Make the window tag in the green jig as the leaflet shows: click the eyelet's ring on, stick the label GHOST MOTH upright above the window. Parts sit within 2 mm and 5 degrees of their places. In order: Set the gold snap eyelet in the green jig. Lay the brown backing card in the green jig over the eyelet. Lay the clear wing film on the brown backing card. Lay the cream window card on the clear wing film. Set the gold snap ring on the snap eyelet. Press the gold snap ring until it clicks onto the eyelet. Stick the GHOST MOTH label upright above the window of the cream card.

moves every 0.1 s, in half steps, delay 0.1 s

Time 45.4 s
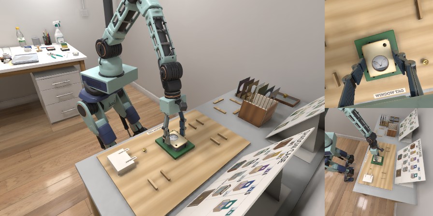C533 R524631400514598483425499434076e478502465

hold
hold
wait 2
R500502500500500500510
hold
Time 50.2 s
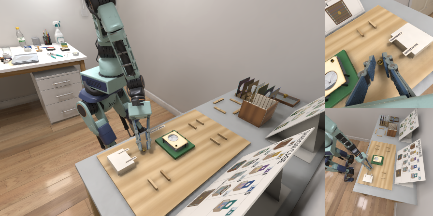C533 R491636389521566428404500472016e445507439

hold
R500500500500500500496
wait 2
R500494500
R502486500
R506478502500502500500
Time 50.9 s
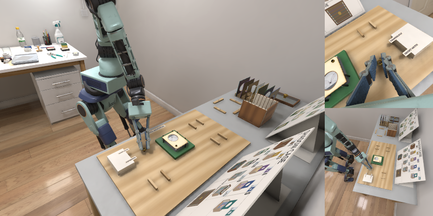C533 R491635389521566428404500472016e445505440

R518470501500506500500
R546462501500518500500
R574458503500528500500
R595464505500534500500
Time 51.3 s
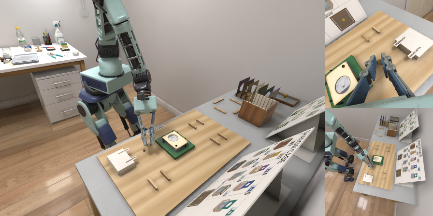C533 R500627389513566426401501484016e453501447

R599476507500536500500
R595496507500536500500
R587510508500532500500e577558487
R557520506500522500500
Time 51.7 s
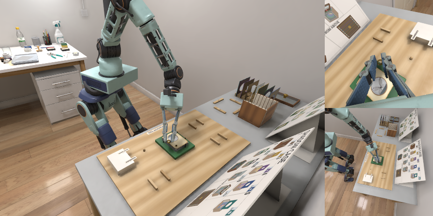C533 R521625391493567426401501510016e471509448

R526520502500510500500
R510514501
R504508500500502498500
hold
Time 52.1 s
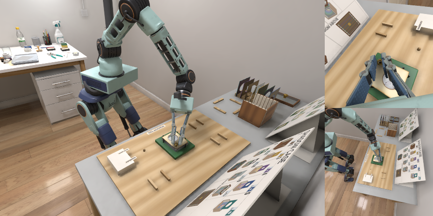C533 R525628391489567426401501515016e475514447

R500500500500500500500
hold
hold
R502506498
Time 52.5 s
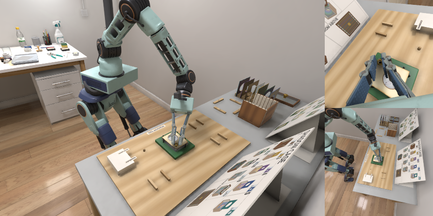C533 R525628391489567426401501515016e475514447

R502512498
hold
hold
hold
